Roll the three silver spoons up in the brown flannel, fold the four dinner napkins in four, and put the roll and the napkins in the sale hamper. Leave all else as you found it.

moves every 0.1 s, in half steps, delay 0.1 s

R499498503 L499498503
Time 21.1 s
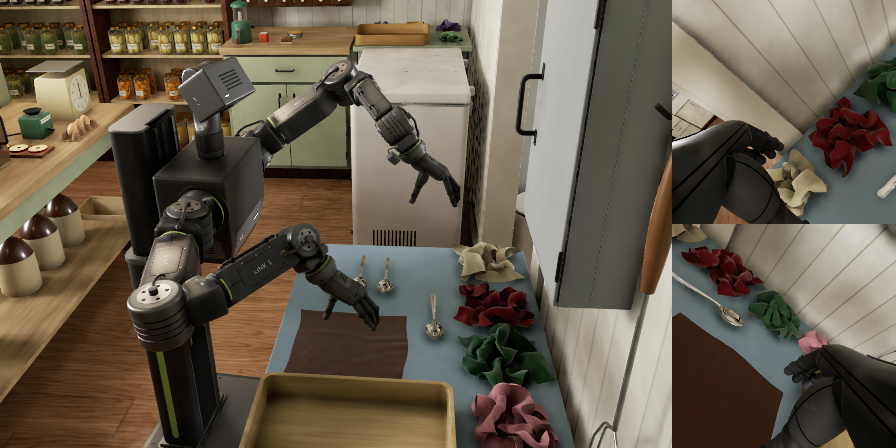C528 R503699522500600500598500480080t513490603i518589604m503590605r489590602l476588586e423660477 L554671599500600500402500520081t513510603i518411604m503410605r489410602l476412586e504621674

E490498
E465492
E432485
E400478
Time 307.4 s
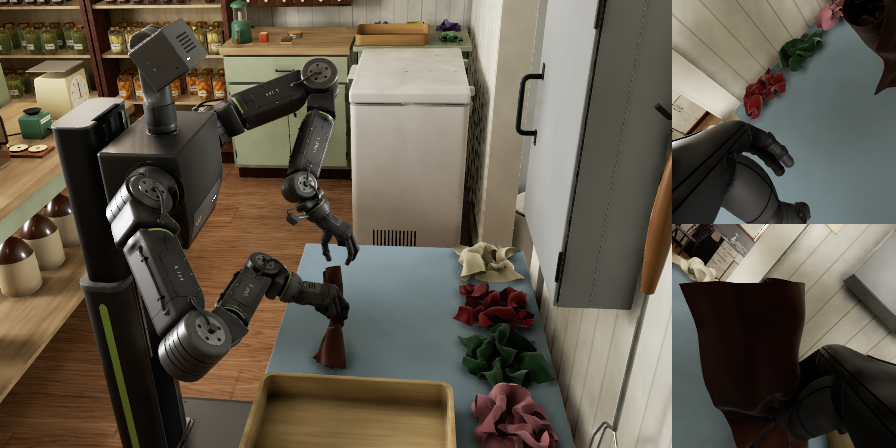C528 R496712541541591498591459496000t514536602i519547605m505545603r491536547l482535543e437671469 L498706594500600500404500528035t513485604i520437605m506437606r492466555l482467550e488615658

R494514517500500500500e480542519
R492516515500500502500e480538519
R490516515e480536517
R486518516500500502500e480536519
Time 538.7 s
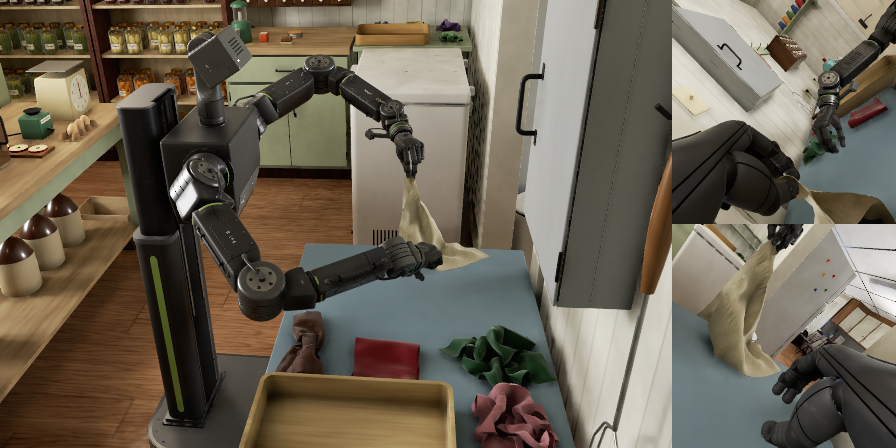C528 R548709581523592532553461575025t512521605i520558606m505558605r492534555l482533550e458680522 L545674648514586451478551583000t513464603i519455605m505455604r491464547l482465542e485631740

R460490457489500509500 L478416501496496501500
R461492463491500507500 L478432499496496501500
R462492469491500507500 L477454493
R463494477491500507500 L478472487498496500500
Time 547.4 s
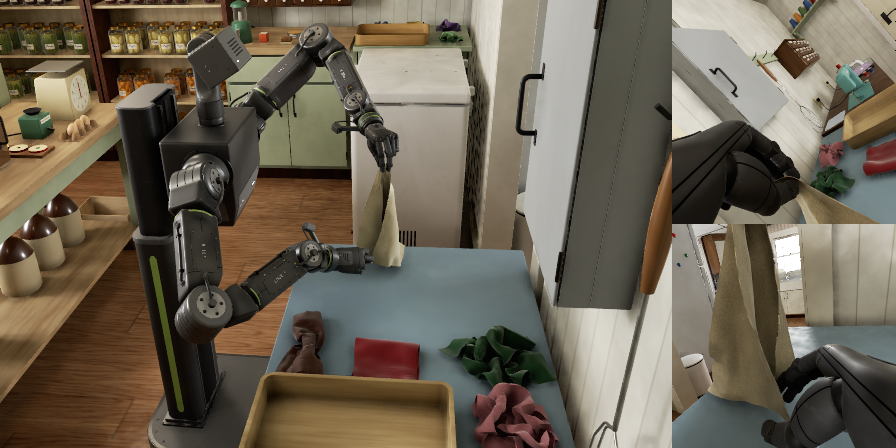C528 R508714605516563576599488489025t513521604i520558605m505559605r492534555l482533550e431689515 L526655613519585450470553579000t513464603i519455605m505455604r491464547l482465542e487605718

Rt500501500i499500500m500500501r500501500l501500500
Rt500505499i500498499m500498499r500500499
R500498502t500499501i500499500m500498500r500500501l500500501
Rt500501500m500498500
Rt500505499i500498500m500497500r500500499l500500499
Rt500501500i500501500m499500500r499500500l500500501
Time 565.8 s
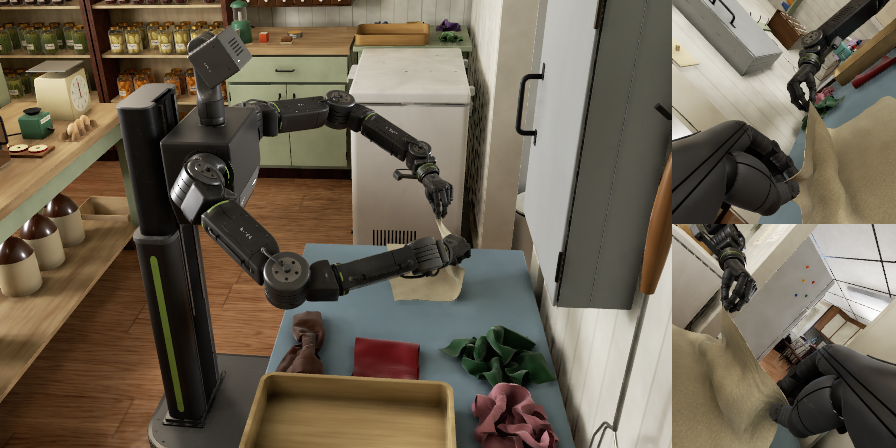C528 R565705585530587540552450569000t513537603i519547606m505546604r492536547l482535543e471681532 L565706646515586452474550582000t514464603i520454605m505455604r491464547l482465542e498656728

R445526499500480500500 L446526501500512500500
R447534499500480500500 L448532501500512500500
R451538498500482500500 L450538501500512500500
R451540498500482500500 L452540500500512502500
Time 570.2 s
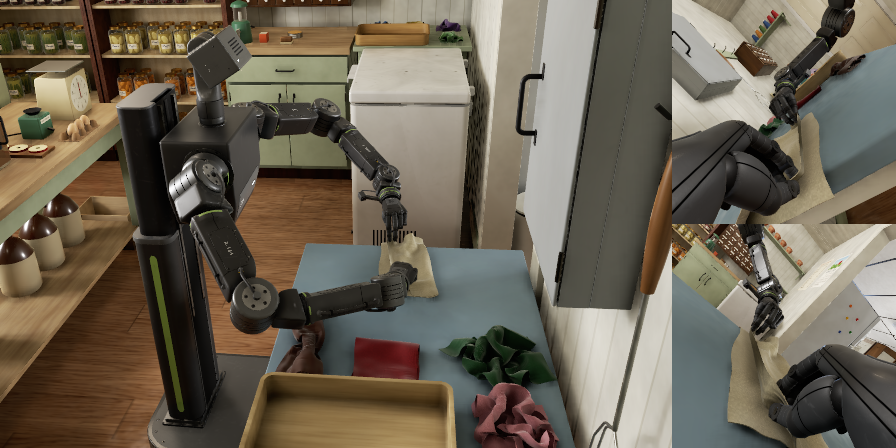C528 R535725590516586549527449581000t514537603i520548606m505545604r492536547l482535543e454692526 L534725651505586449491551585000t514464603i520453605m505455604r491464547l482465542e486666740

hold
hold
hold
R498500498494500503500 L498500500506500499500
R498500498488500504500t500503499i499495498m500499500r500499501l500500501 L498500500512500500500t500497499i499504499m500501499r500500501l500500501
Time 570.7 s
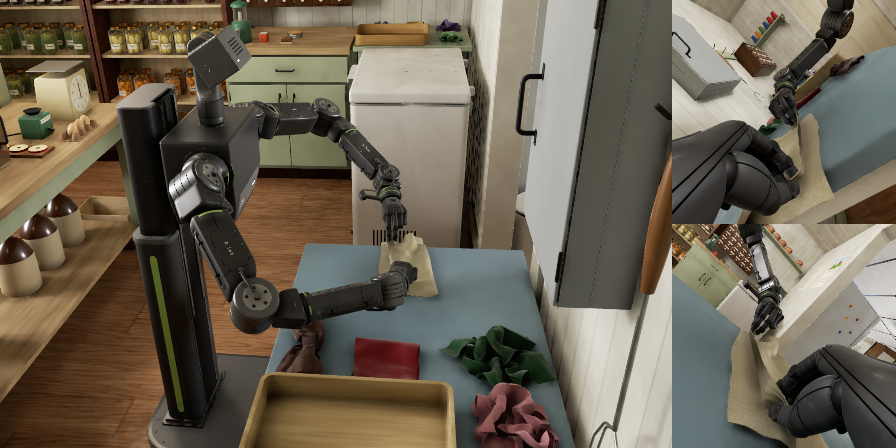C528 R535725591516586549527449581000t514537603i520548606m505545604r492536547l482535543e454692527 L534725652504586449492551585000t514464603i520453605m505455604r491464547l482465542e486666740

R500500498481498507500t499497501i500498499m501502501r500499502l500499503 L498498502520500499500t499503500i500500499m501498500r500501503l501502504
R498500498475498509500t499492501i500501499m501504501r500498507l501498506e523468491 L498498502526500501500t499507501i500497500m501495501r500502507l501502506
R499498496471498510500t498490501i500503499m501506501l500499503 L499498504531498502500t499508501i500496500m501493501r500501505
R497498496469500510500t499493501i500503500m500504501 L499498504533498502500m500495501l500501503
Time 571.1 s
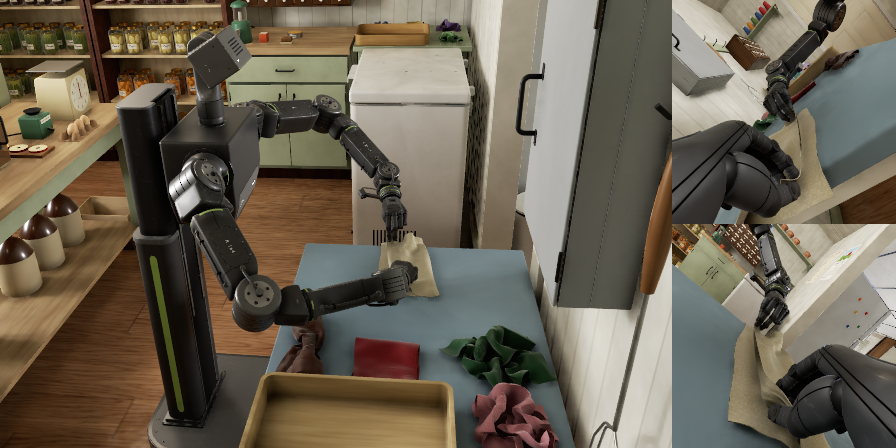C528 R535725590514590542528456585001t513534604i520548605m505547604r492535550l482534546e456690526 L534725652504590456492544589002t513467603i520452605m505453604r491466550l482466546e488662739

R497496496469502510500t500494501i500505501m500505501r500499502l500500501 L498496502533498504500t500506501i500496500m500495500r500500502
R496496499469504510500t500494500i500503500r500500502 L498496502533496504500l500500502
R496496499469508512500t500491500i500505500m500505500 L496496503533496504500t500505500i500496500m500496500r500500502
R494496499469510510500t500494501i500501500m500501500l500500501 L497496504533494504500t500502500m500498500
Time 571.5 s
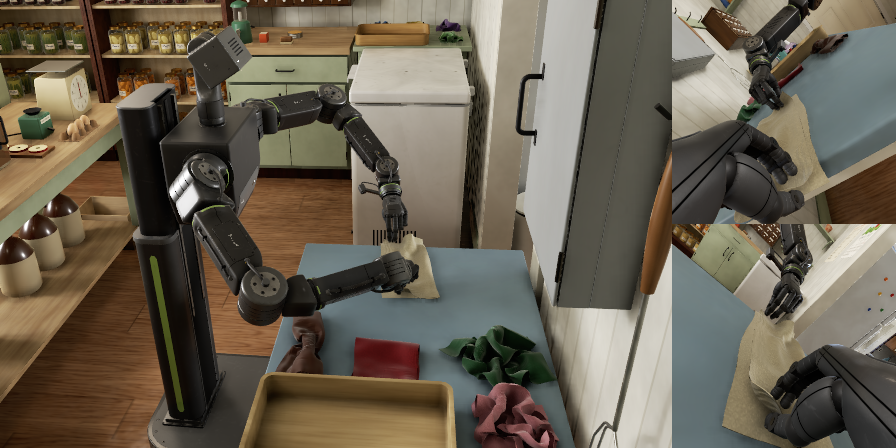C528 R534725589508596527531472591013t513527604i520553606m505553605r492534555l482533548e459684524 L534726653503596472490529595015t513474604i520447605m505447605r491466554l482467549e492653736

R494496497473512510500t500493501i500505500m500504500l500500501 L495496505531494502500t500504500i500495500m500496500r500500501
R490498497477512509500t500497500i500503500 L493496505525492503500i500497500
R487498494483512506500t500498500i500504500m500504500 L489496508518492502500t500504500i500497500m500496500
R481498492487512506500t500500499m500502500 L483498510512494502500
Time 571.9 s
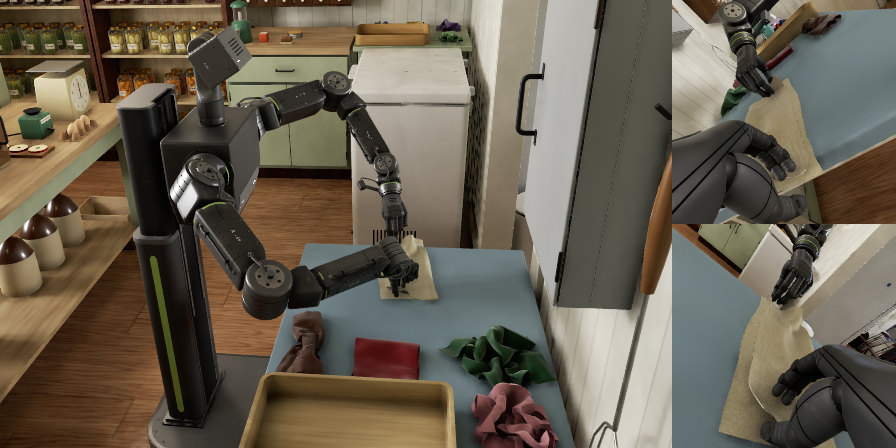C528 R534725589504599512537487592025t512519605i520557605m505557605r492534556l482533549e462680524 L534725654502599487487513598023t513478604i520442605m506443605r491466555l482467550e496642731

R475498491490510503500t500499500i500502500m500502500 L479498511510494501500t500502500i500498500
R468500490492510503500m500502500 L473500512t500502500i500498500m500498500
R470500490494508503500i500501500 L473500512506496499500m500499500
R472500489496508503500 L475500511502496500500t500502500m500499500
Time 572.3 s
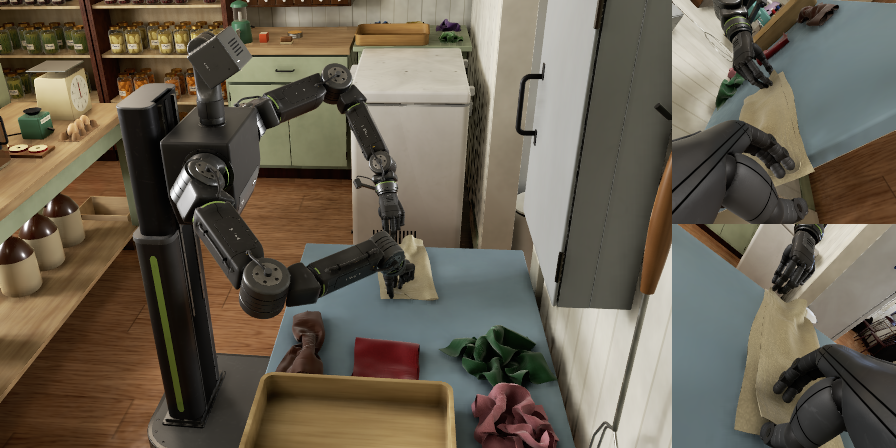C528 R530725587502600505542494590029t512519604i520560605m505560605r492534556l482533549e460679522 L531725656502600493483507598028t513481604i520440605m506440605r491466555l482467550e496636729

R481492492498508500500 L482496514494498499500i500499500m500499500
R487480494500510500500 L488492516484498498500i500499500
R493464495504510497500 L492486519471500496500t500501500i500499500m500499500
R496452499506510497500 L495480523463500493500t500501500i500499500m500499500
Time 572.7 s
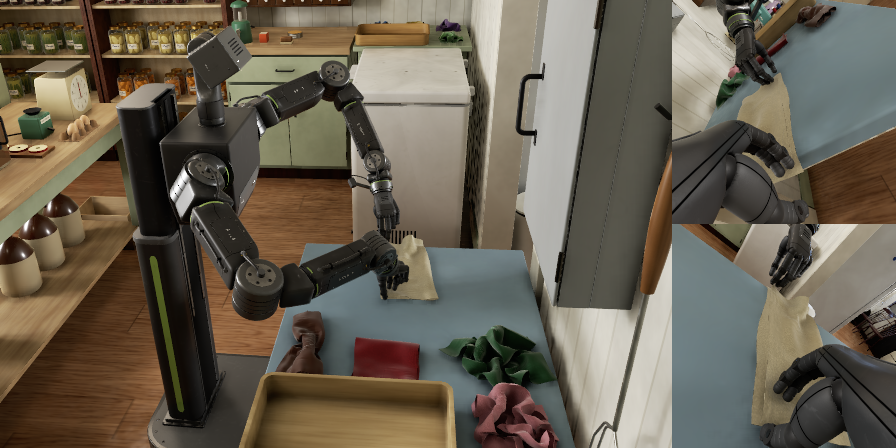C528 R527725585502600504547496588030t512518605i520560605m505561605r492534556l482533549e457678520 L528725658502600492482509598031t513483604i520439605m506439605r491466555l482467550e494636732

R496450499506508497500 L497478525461500493500i500499500
R496454499506508497500e494478489 L499478524463500493500t500501500
R498468498 L500484518473500493500
R498480498
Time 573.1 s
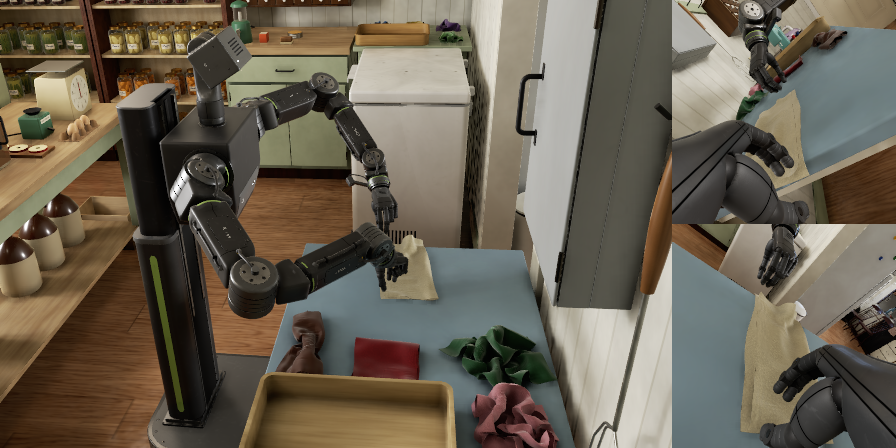C528 R527718585503600506551493586030t512518605i520560605m505561605r492534556l482533549e456675518 L528722660505596473483528595033t512483604i520438605m506438605r491466555l482467550e484648744

hold
hold
hold
hold
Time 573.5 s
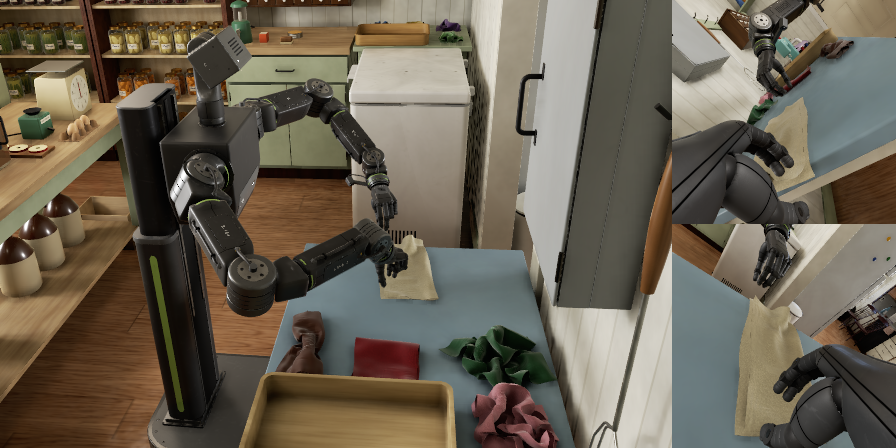C528 R527716585504600507552492585030t512518605i520560605m505561605r492534556l482533549e455673517 L528721661507594466483534592033t512484604i520438605m506438605r491466555l482467550e481652747

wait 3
L498498498
hold
hold
R507502509498502500500t500499500i500502500m500501500 L499498490504500501500t500499500i500501500
R516506518496506503500t500498500i500503500m500502500 L502496482508502503500i500501500
R526510531494510503500t500497500m500502500 L504494471512504502500t501495500i500502500m500502500l500500499
R531514536494512503500m500502500 L507492465517506504500t500498500i500502500l501500500
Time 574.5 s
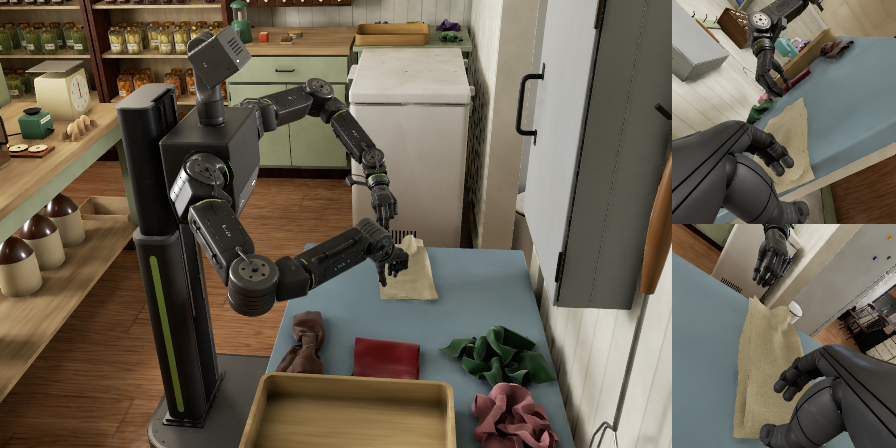C528 R528716586503600507553493585031t512518605i520562605m506562605r492534556l482533549e456674518 L528721660506594468483533593033t512483604i520438605m506438605r491466555l482467550e482651746

R533518540492514503500t500498500i500502500m500502500 L509492461521506503500t500497500
R531520538492516503500t500498500m500502500 L511492458523506503500t500493498i500504499m500504499r500500498l500500498e553448441
R526520533492514503500t500498500i500502500m500502500 L511494460523506503500t500499500i500501500m500501500r500501500l500501500e551454439
R519520526494514503500 L514494466523506503500t500496499i500503499m500502499r500500499l500500499e546458437
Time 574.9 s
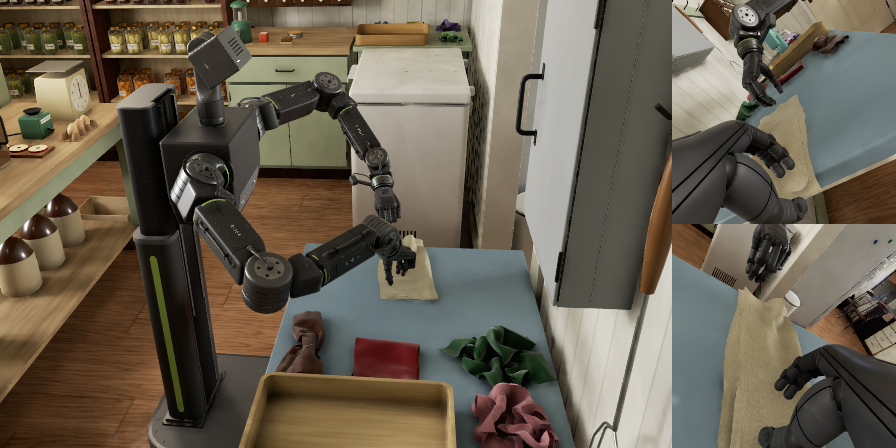C528 R533719592501600503558497581036t512515605i520564605m506564606r492534556l482533549e463676523 L529720655503597476485524596026t513479604i520441605m506440605r491466555l482467550e489645739

R512522517496512503500 L514500472521508503500t500502501i500499501m500500501r500500501l500500501e542464438
R505526509498510502500 L517510476520508501500t500497500i500502500m500502500r500499500l500499500e539472440
R501524504498508500500 L517516480518508502500t500501500i500499500m500500501r500500501l500500501
R500520500498506500500 L516518484516506500500t500502500i500501500
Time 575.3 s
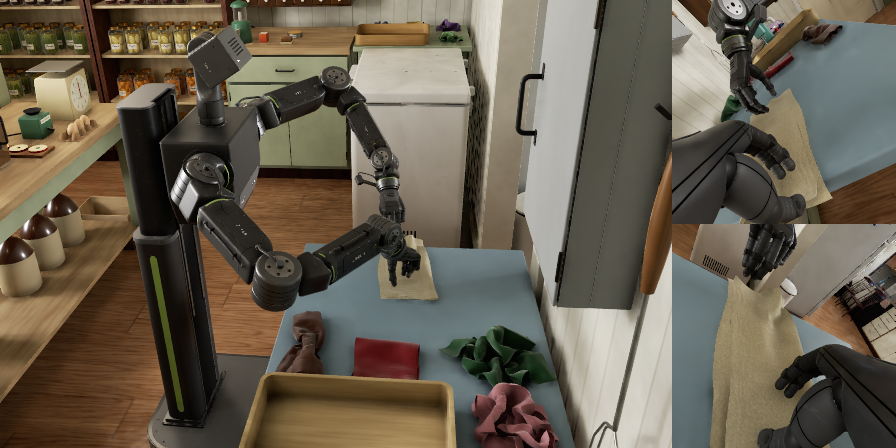C528 R535722595500600500564500577039t512514605i520565605m506565606r492534556l482533549e466677526 L532720650501599487489513599023t513477604i520442605m506442605r492466555l482467550e496639729

R498514500 L509514491
L503508496506502499500
hold
hold
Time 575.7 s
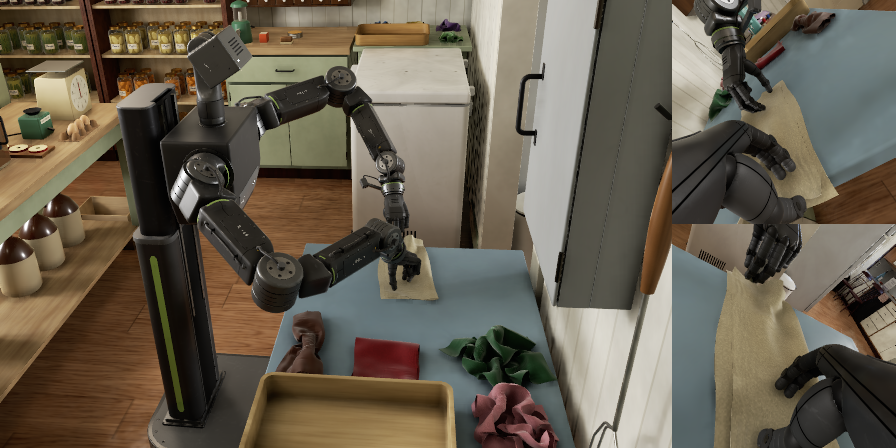C528 R536725595499600499566501575039t512514605i520565605m506565606r492534556l482533549e466678527 L534723648500600494492506599024t513479604i520443605m506442605r492466555l482467550e500637724

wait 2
R498502500
R498504500
R498506500
R498506500
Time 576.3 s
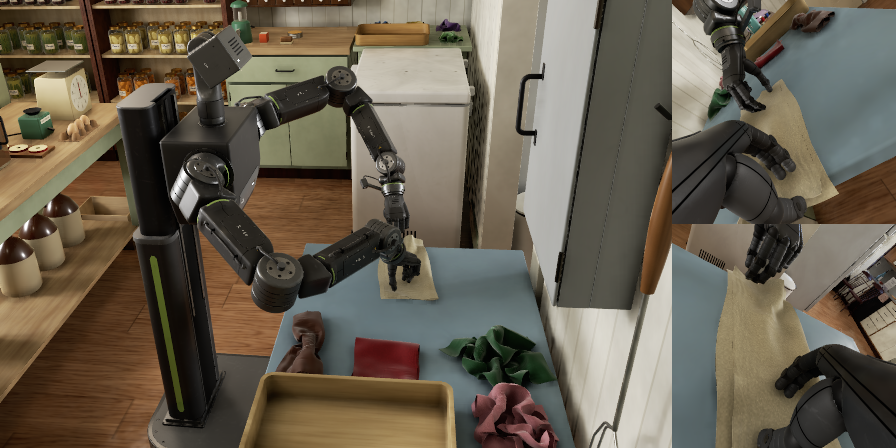C528 R535725595499600499566501575039t512514605i520565605m506565606r492534556l482533549e466679527 L534723648500600495492505600024t513479604i520443605m506442605r492466555l482467550e500637723

R498506498500502500500
hold
R496504499
Rt501499500
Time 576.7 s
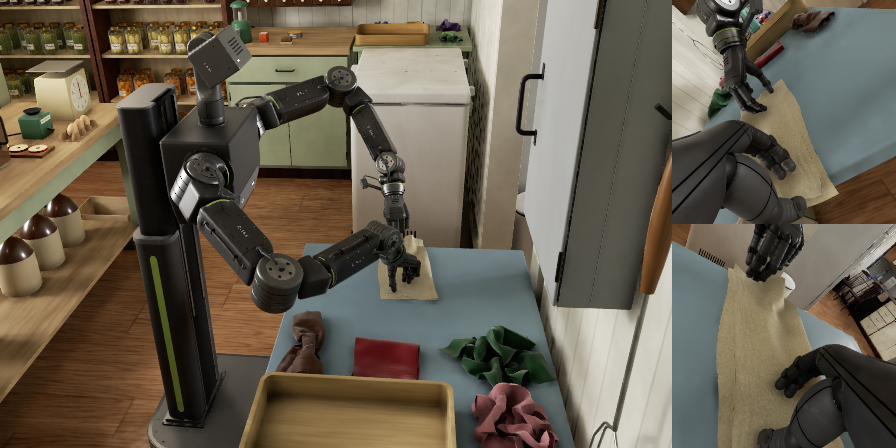C528 R535726595500600500566501575039t512514605i520565605m506565605r492534556l482533549e466679527 L534723648500600495492505600024t513479604i520443605m506442605r492466555l482467550e500637723

R498498500
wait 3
Rm499500500
hold
hold
R498500502 L498500500
R499500506
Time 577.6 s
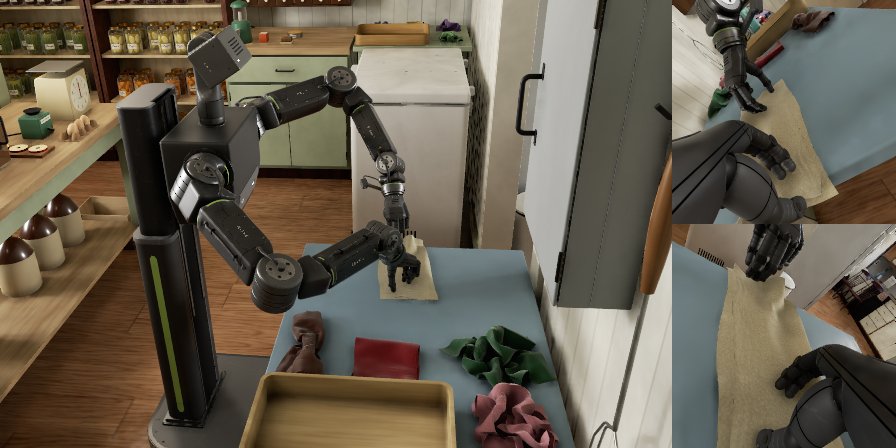C528 R535726595499600499566501575040t513513604i520565605m505566605r492534556l482533549e466679527 L534723648500600495492505600024t513479604i520443605m506442605r492466555l482467550e500637723

R499500510 L500502502
R500500512m501501500 L500504502
R500500512500498500500 L503504504
R499500510 L503504504
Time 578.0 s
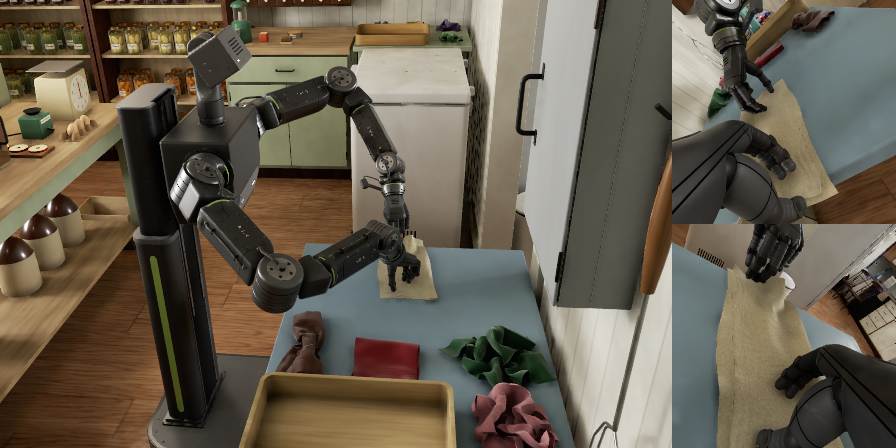C528 R535726596499600499566501575040t513513604i520565605m505565605r492534556l482533549e467679527 L534723649500600495492505600024t513479604i520443605m506442605r492466555l482467550e500638723

R499500508 L508504503
Ri500501500 L514502500
Rt500501500 L526502497
L536500495
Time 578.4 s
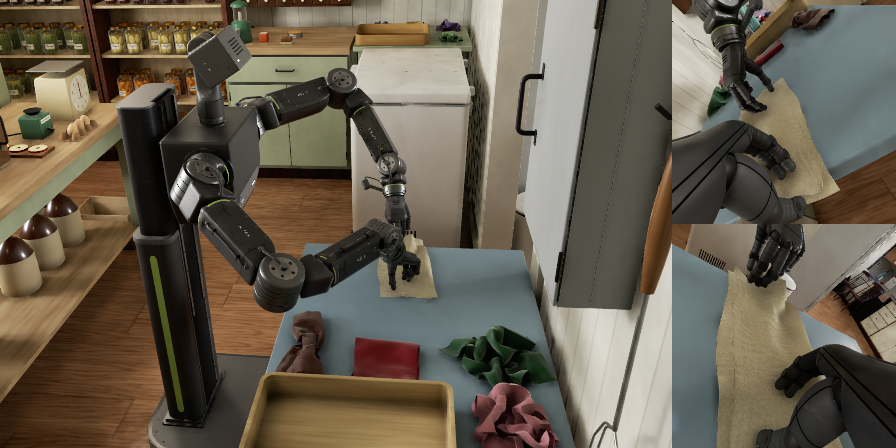C528 R536726597499600499566501575040t513513604i520565605m505566605r492534556l482533549e467680528 L535724649500600495492505600024t513479604i520443605m506442605r492466555l482467550e500639723

L544502494
L549500492
L551500491
Ri501500500 L553500491
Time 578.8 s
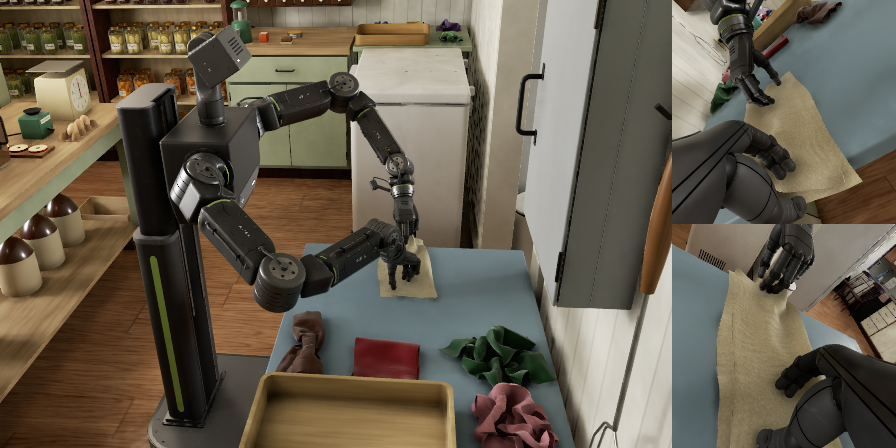C528 R536726597499600499566501575040t513513605i520566605m505566605r492534556l482533549e467680528 L542725648500600495492505600024t513479604i520443605m506442605r492466555l482467550e502642721

L552500493
L550500494
L548500494
L547500492
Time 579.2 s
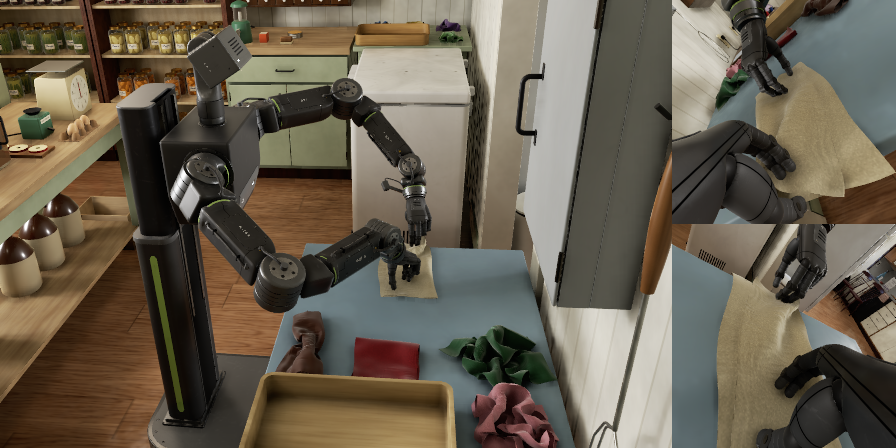C528 R536726597499600499566501575040t513513605i520566605m506566605r492534556l482533549e467680528 L550725647500600495492505600024t513479604i520443605m506442605r492466555l482467550e504645717

L547500492
Ri499501500 L545498492
L540498495
Rt499500500 L532498496i500499500
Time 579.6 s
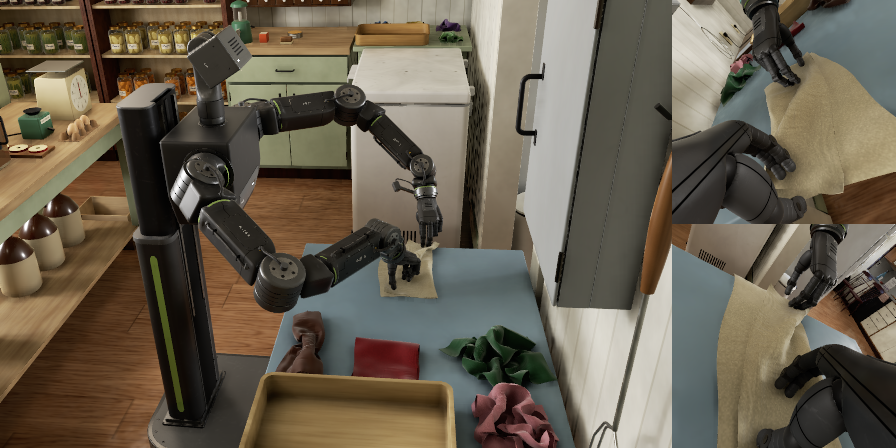C528 R536726597499600499566501575040t513513605i520566605m506566605r492534556l482533549e467680528 L557725646500600495492505600024t513479604i520443605m506442605r492466555l482467550e506648712

Rm499501500 L524492501496500499500
L519482506492500499500t500501501
L515474510488500498500i500499500
Ri500499500 L510468513486500498500
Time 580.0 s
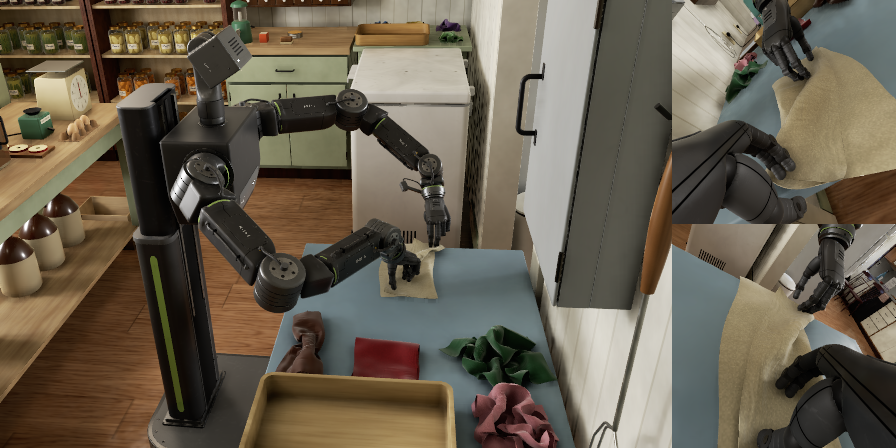C528 R536726597499600499566501575040t512513605i520566605m505566605r492534556l482533549e467680528 L562724645500600493492507599025t513479604i520442605m506442605r492466555l482467550e507651709

L505474509488500498500
Rm501500500
Ri501500500
hold
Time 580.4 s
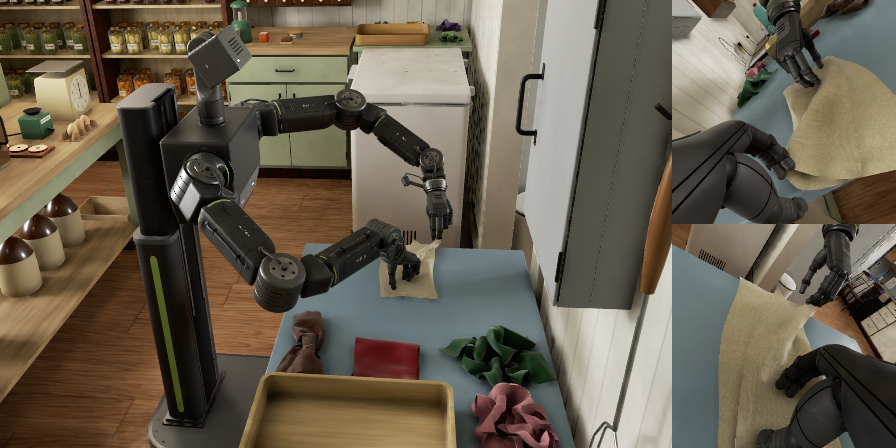C528 R536726597499600499566501575040t512513605i520566605m505566605r492534556l482533549e467680528 L564720647501599487492513599026t512480605i520441605m506442605r492466555l482467550e506651712

hold
Rt501500500 L496492517492496499500i500501500
L494486531486494500500t500499500
L490482544478490499500
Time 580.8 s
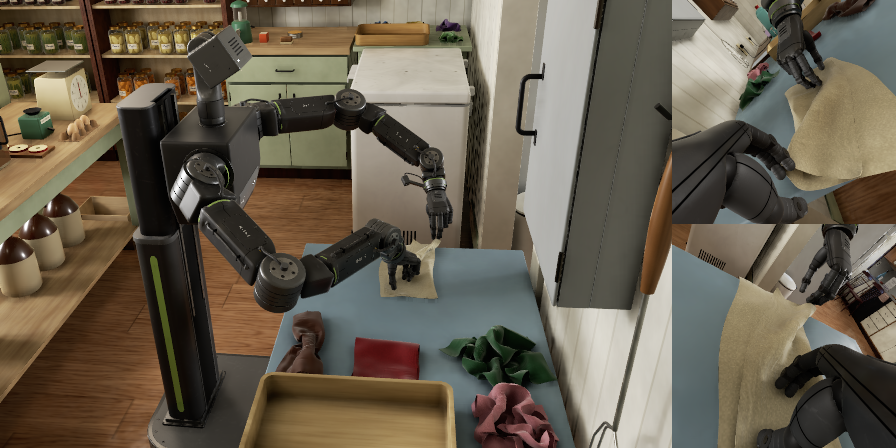C528 R536726597499600500566501575040t513513605i520566605m506566605r492534556l482533549e467680528 L564720647502599485491515598026t512480605i520442605m506442605r492466555l482467550e506651713

Ri500499500 L484482546473488497500
L477490537473486495500
Ri499499500 L467500526475486495500
Rt500499500 L456508516475486495500
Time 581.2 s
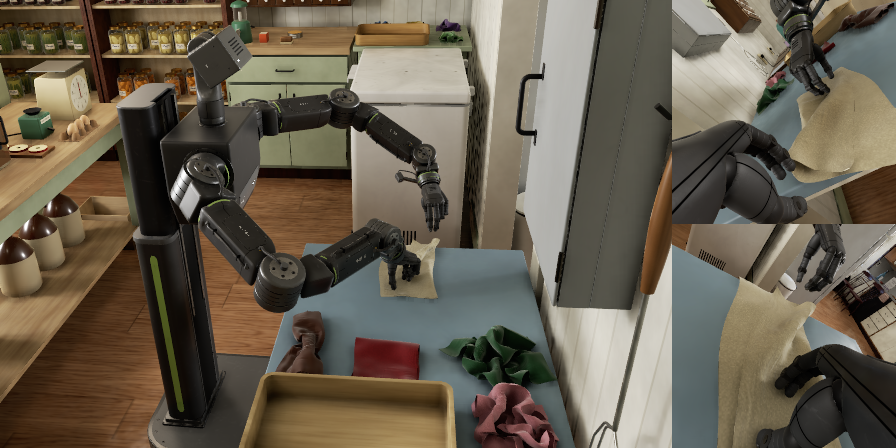C528 R536726597499600499566501575040t513513604i520565605m506566605r492534556l482533549e467680528 L561718653504596472485528595025t513479605i520442605m506442605r492466555l482467550e501653723

L449516509477486497500
L444520505477486497500
L446522503479486497500
Rm499499501 L454522500481486496500
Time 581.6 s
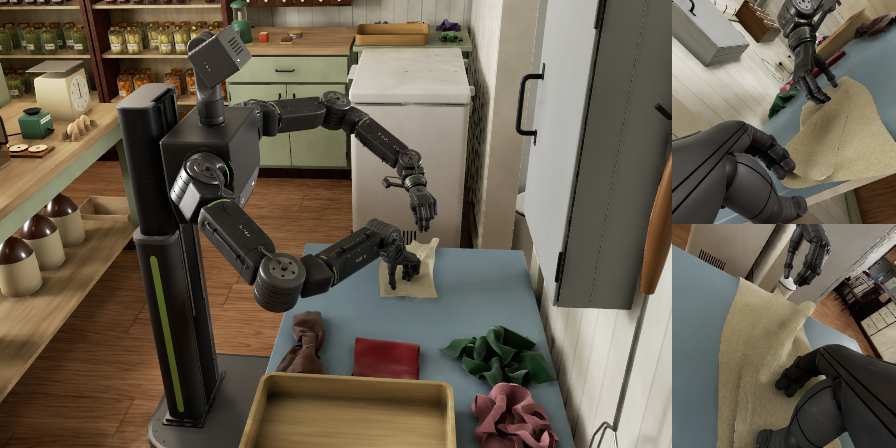C528 R536726597499600499566501575040t513513604i520565605m506566605r492534556l482533549e467680528 L554720654509592462479539590024t513479605i520442605m506442605r492466555l482467550e495658732

L461522497485488496500
Rt499500500i501500500 L475518493487490496500
L485516492490490497500
Rt500501500i500501500 L491512489492492497500
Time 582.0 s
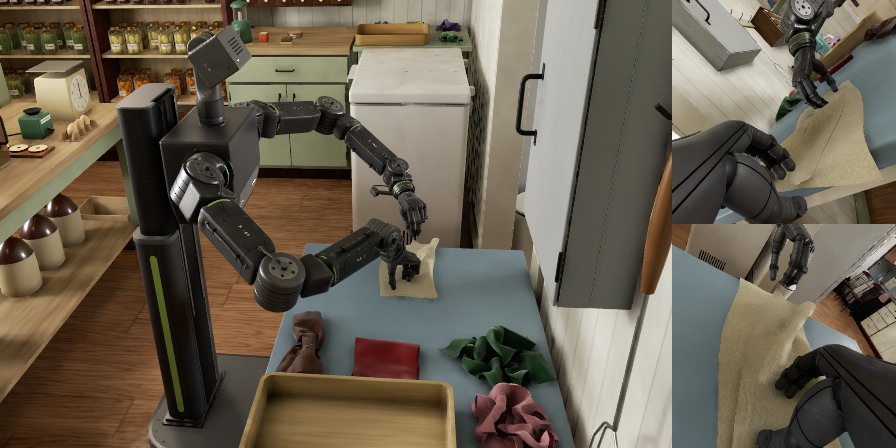C528 R536726597499600499566501575040t512513604i520565605m505565606r492534556l482533549e467680528 L549723654513588455475547585024t513479605i520442605m506442605r492466555l482467550e489664738

L494510485m500501500
Rm501501500 L497506480496496499500
L501504474t500499500i500501500
L504500471
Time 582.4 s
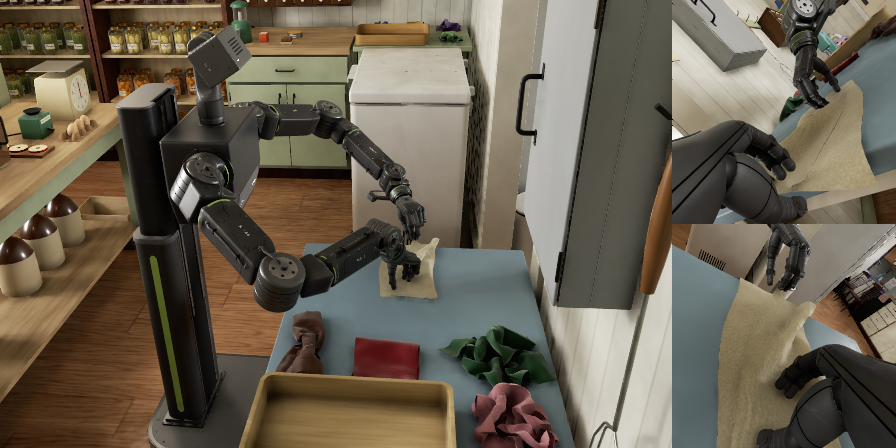C528 R536726597500600499566501575040t512513604i520566605m505565606r492534556l482533549e467680528 L548725652516587453472550582024t513479605i520442605m506443605r492466555l482467550e488667738

Rm500501500 L508498469
L508498471
L509498477t500497500i500503500m500503500
Lt500495499i500502500m500502499
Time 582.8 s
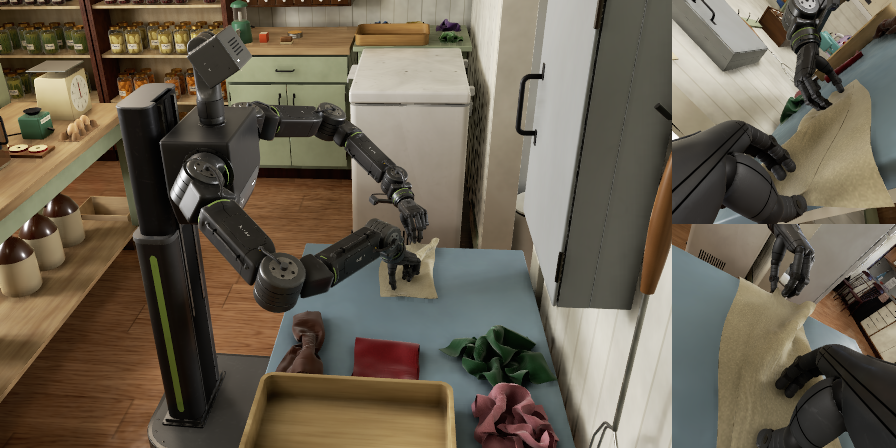C528 R536726597499600499566501575040t513513604i520566605m505566605r492534556l482533549e467680528 L550725647516586452472550582023t513478605i520443605m506443605r492466555l482467550e490668735

L501500496t500497500i500502500m500502500
Rt500499500 L498500502t500498500m500501500
L497502506t500494498i500503499m500503499r500500499l501500499
Lt500499500i500501500m500501500r500499500l501500500
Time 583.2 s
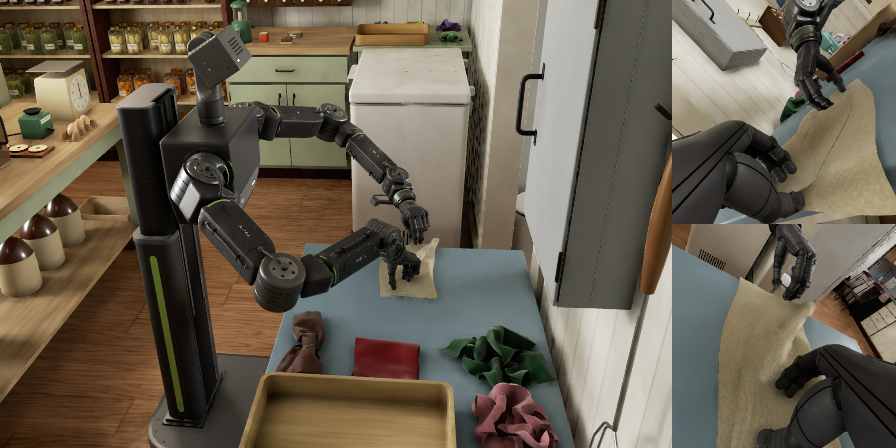C528 R536726597499600499566501575040t513513604i520566605m505566605r492534556l482533549e467680528 L550725646516586452472550582016t513474605i520446605m506445605r492466555l482467550e491668734

Lt500496499i500502500m500502500r500500499
Lt500501501r500500501
Lt500499500
Lt500494498i500503499m500503499r500500499l500500499
Lt500501500i500501500m500501500r500500499l499500500
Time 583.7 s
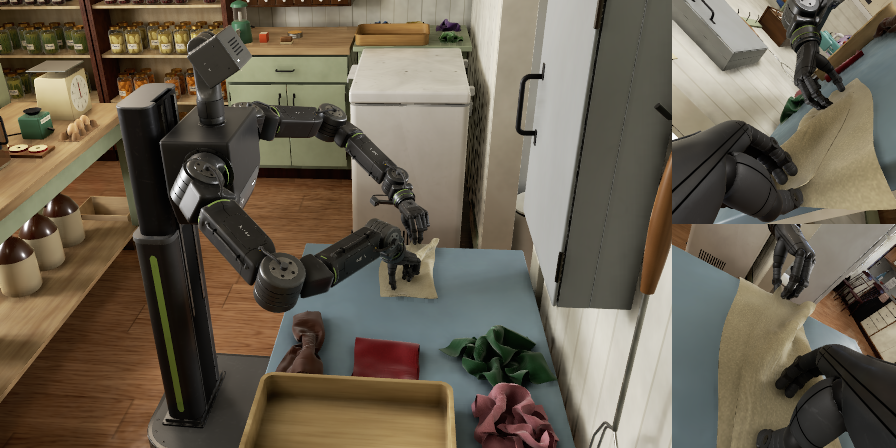C528 R536726597499600499566501575040t513513604i520566605m505566605r492534556l482533549e467680528 L550725647516586452472550582011t513471604i520448605m506448605r492466556l483467550e491668734

Lr499500500l499500500
Lr500500501l500500501
Ll501500500
hold
L500498498
L501498496
hold
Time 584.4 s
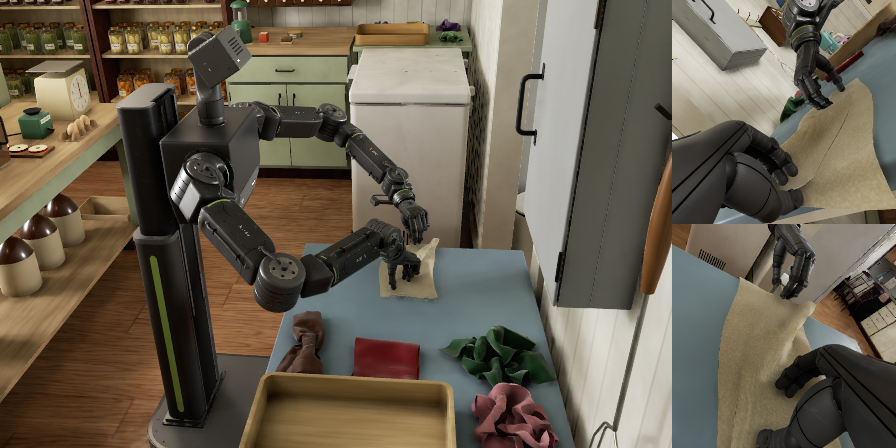C528 R536726597499600499566501575040t513513604i520566605m505566605r492534556l482533549e467680528 L550725647516586452472550582011t513472604i520449605m506449605r492466556l482467550e491668734

L501498496
hold
hold
hold
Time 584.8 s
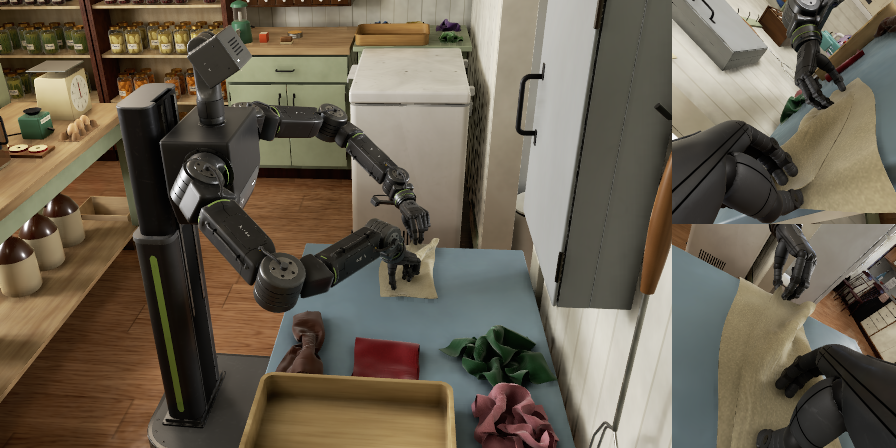C528 R536726597499600499566501575040t513513604i520566605m505566605r492534556l482533549e467680528 L551725646516586452472550582011t513472604i520449605m506449605r492466556l482467550e491668734

Lt500497500i500503500m500503500
Lt500496500i500504500m500505500
Rt501500500 Lt500496500i500505500
Lt500496500i500505500m500505500
Lt500496500i500505500m500505500
Lt500496500i500505500m500505500
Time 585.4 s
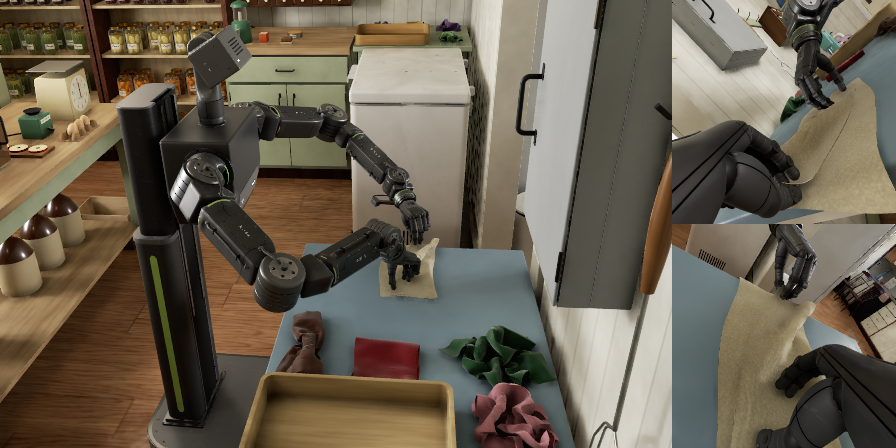C528 R536726597499600499566501575040t513513604i520566605m505566605r492534556l482533549e467680528 L551725646516586452472550582002t513468604i520454605m506454605r492466556l482467550e491668734

Rt499500500 Lt500496500i500505499m500505500
Lt500494500i500506499m500506500
Lt500493499
Li499502499m499504498
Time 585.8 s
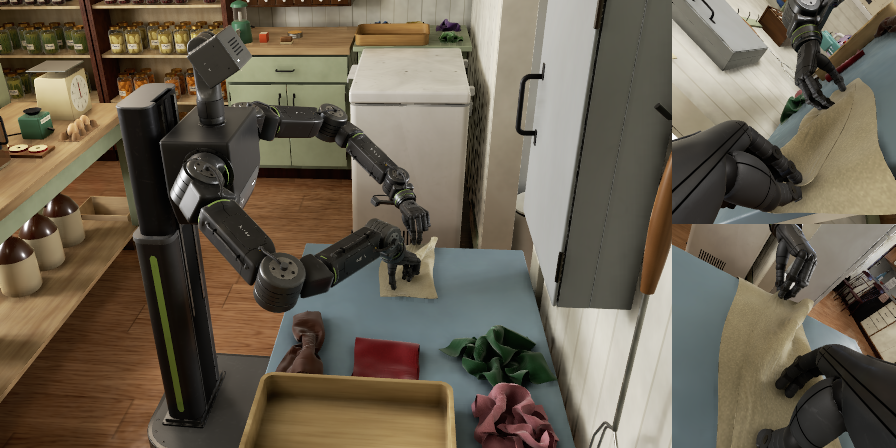C528 R536726597499600499566501575040t513513604i520566605m505566605r492534556l482533549e467680528 L551725646516586452472550582000t513468606i521458605m506457607r492466556l482467550e491668734

Lt500488496i498504498m498507496r500500499
Lt501483495i497506498m498509495r500500497l500500498
Lt502482494m499510495
Lt502482494l501500498
